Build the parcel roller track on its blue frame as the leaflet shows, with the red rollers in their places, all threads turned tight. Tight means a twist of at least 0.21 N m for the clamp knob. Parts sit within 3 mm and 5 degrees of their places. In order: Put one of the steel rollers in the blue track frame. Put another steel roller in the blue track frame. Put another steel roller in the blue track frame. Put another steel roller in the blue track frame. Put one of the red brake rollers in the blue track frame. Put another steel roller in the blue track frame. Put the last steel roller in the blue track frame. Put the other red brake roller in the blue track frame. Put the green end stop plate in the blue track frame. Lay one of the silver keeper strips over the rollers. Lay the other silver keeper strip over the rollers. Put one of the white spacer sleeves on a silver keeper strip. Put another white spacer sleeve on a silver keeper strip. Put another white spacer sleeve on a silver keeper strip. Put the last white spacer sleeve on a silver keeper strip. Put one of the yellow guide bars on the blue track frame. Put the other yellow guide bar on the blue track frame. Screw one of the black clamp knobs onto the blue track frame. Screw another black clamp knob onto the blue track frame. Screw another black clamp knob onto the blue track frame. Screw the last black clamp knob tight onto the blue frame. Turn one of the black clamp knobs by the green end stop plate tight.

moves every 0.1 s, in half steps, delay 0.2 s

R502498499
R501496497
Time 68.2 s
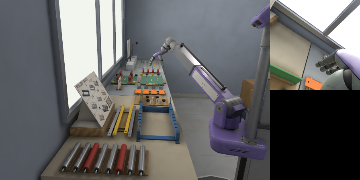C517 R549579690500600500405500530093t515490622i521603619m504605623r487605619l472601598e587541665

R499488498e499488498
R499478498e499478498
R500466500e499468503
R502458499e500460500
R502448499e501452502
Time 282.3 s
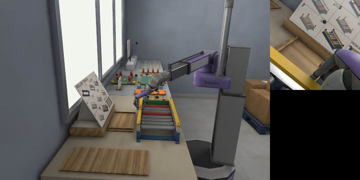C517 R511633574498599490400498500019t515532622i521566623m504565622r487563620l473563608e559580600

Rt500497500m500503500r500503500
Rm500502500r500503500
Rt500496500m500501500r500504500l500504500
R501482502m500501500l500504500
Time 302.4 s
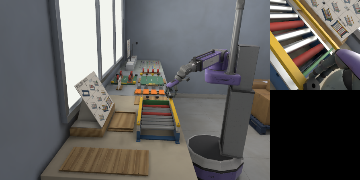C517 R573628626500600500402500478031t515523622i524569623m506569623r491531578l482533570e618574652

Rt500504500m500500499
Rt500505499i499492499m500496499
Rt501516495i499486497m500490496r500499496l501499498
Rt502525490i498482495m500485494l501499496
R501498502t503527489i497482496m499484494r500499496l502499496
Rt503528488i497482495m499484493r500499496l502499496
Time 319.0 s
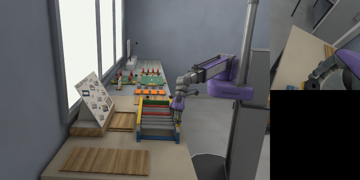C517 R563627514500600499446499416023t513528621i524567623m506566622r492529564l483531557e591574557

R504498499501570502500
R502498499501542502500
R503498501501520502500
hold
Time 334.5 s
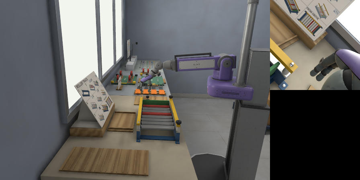C517 R524623648500600499401500489044t515518622i524576623m506577623r491532579l482532570e576570649

R523562579502472499500
R505588560502482499500
R497584533502490499500
R499562513
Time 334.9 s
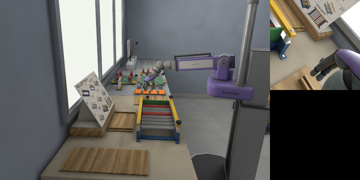C517 R532630669500600500406499466044t515518622i524576623m506577623r491532579l482532570e580576671

R501530502
hold
hold
hold
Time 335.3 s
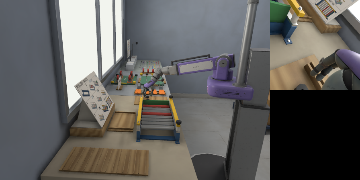C517 R532643673500600500408500461044t515518622i524576623m506577623r491532579l482532570e577587676

hold
hold
R502498499
hold
hold
R502500499
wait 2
R502518499
R502540499t500502500i500499500m500499500
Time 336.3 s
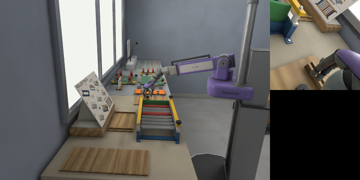C517 R532643673500600501408500462044t515518622i524576623m506577623r491532579l482532570e578587675

R500546500t500506500i500495500m500495500
R501538502t500509500i500492500m500492500
R500522500t500510500i500490500m500490500
R502508499t501505499i500499500m500498500r500499499
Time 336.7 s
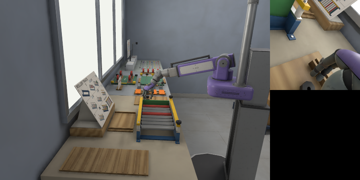C517 R532650673500600500408500462040t515520622i524575623m506575623r491532579l482532570e577592675

Rt500499500i500501500m500499500r500500499
Rt501505498i500498499m500497499
Rt501512497i499493499m500493498r500499496l501499497
Rt501516495i499491498m500492497l501499496
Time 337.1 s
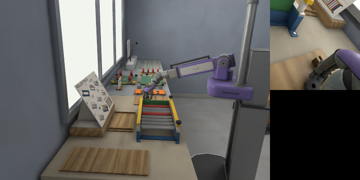C517 R532653673500600501408500462028t515526622i524570623m506569623r491531578l482532570e577595675

Ri499492499r500499496l502499496
R500490500497498499500m499492497r500499496l502499496
R499472496497492499500r500499496l501499496
R494460483500478500500r500499496l501499496
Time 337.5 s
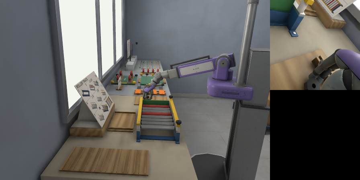C517 R532653673500600501408500462024t515528621i524567622m506568622r492531575l483531566e577595675

R486456463501456502500r500499496l501499496
R480456448500438500500t502512497i499494499m500493498r500499496
R478456442498430501500t502514496i499493499m500492498r500499496l500500498
R478456442498430501500t502516495i499492498m500491497r500499496
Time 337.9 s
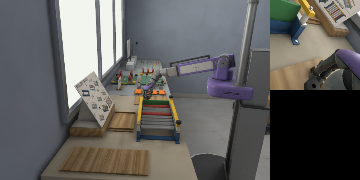C517 R530646669500600500415500448024t515528621i524567623m506568622r492529571l484530561e574589675

R476456441498428501500r500499496l500501499
R476456441498428501500t501518494i499490498m500490497r500500496l500501499
R478456440497428499500l500501499
R478454440497428499500
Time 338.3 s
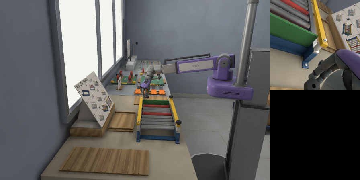C517 R526638657499600500449500414024t515528622i523567623m506567623r492528567l484530558e559583673

R478456440500428500500
R476456441500428500500t502518494r500500497
R478456442500428500500
R477456444498432501500
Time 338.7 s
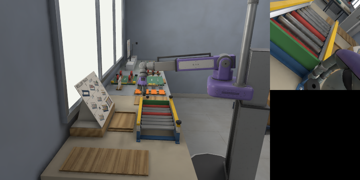C517 R521629645499600500497500400023t514528622i524566623m506567623r492528565l483531557e542576665

R481462449497440499500
R486478463499454498500
R494504479500474500500
R499516492500490500500t503517495i499491498
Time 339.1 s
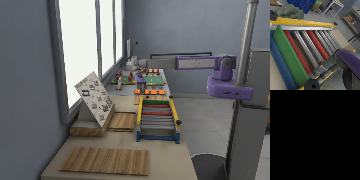C517 R516620634499600499543500410023t514528622i524566623m506567623r492528564l483531556e526569653

hold
hold
hold
Rt501514496i499493499m500492498
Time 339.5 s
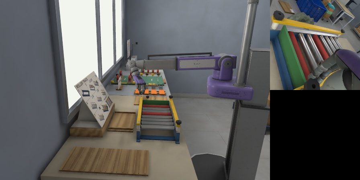C517 R515622631499600500554500416023t515528622i524566623m506567623r492528564l483531556e522570649

Rt501511497i499495499m500494498
R503498503
Rt501510497i499495499m500494498
Rm500495498
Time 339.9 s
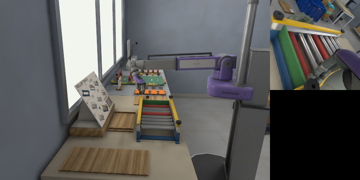C517 R515622631499600500554500416024t515528622i524566623m506567623r492528564l483531556e522570649

hold
hold
R503512501
R504524499497500499500
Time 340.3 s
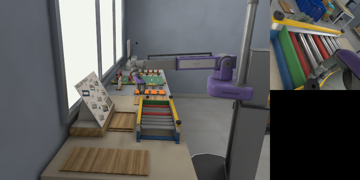C517 R515622631499600500553500415024t515528622i524567623m506567623r492528564l483531556e522570649

R504526499t501511497i499494499m500493498
R503516501
R503508501
Rt501512497
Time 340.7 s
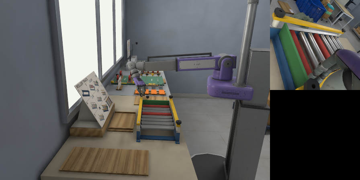C517 R515626630500600498553499416024t515528622i524567623m506567623r492528564l483531556e522574649

Rt501513496i499493498
Rt501515495m499493497
Rm499492497
R503502501500524500500t502517495i498492499m499491497
R503502501500566500500t502518494i498491498m500491497
R504502500500602500500
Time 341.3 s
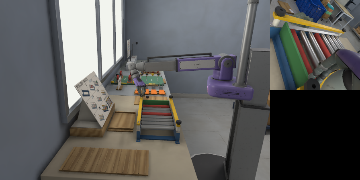C517 R515627630500600498553499416024t515528622i524566623m506567623r492528564l483531556e522575649

R504502500500616500500
R503502501500618500500
R502500499501618502500
R504500499501618502500
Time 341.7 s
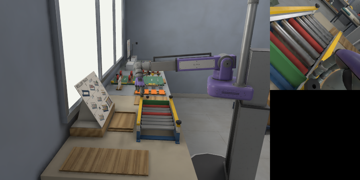C517 R515627630500600499497499400023t514528622i523566623m506567623r492528564l483531556e537574654

R504500499501620502500
R504500499501618502500
R504500500501614502500
R504500499501612502500
